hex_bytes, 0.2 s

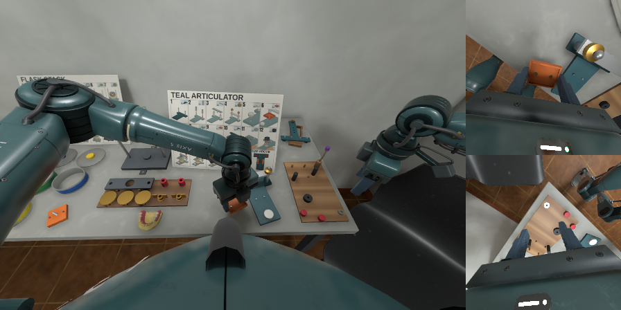R 344 385 263, 0 100 0, -61 0 -80, 60. L 8 465 245, 0 100 0, 85 0 52, 56. Base. Head -2 47. Camera 535, 0 73 69, 100 0 0

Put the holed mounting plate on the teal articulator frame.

8008008008008008007447A8A098067F97F296292C800800800800800
